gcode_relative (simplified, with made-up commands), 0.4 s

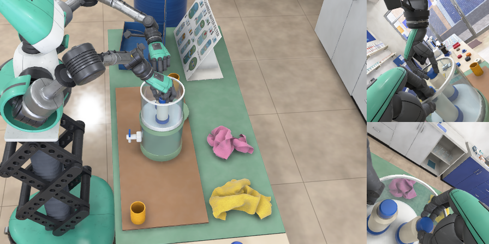R 457 -28 329, 1 1 -100, 99 -14 1, 21, tips 15 29 124, 24 64 125, 5 65 125, -11 43 56, -22 41 51. L 445 92 327, 8 -47 -88, -16 87 -48, 0, tips 15 -41 123, 24 -52 125, 7 -53 125, -10 -43 56, -22 -42 51. Base. Camera 347 -1291 1536, 11 68 -72, 99 -10 5

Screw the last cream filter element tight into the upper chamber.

T1 G91 G1 X-1.0 Y-0.2 Z-0.6 A0.2 B0.5 C-15.7 S5.8
